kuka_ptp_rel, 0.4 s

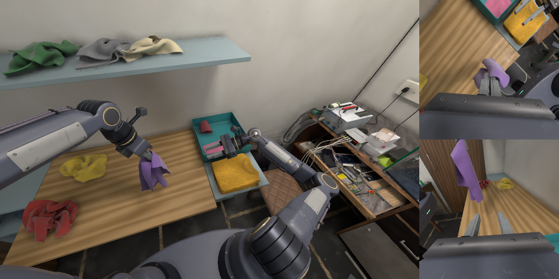R joints 68 87 91 99 138 -61 -67, 476 -142 1004, 10 95 -31, 99 -10 0, 40. L joints 7 15 34 101 -20 64 -17, 426 95 1132, 13 -23 -97, -77 -64 4, 2. Torso joints 559. Base. Camera 49 -23 1572, 65 -19 -73, -28 -96 0

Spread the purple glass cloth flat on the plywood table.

L: PTP_REL {A1 -3.78, A2 -1.16, A3 -2.14, A4 -1.51, A5 -2.22, A6 1.45, A7 15.18}
L: GRIP(0.0)
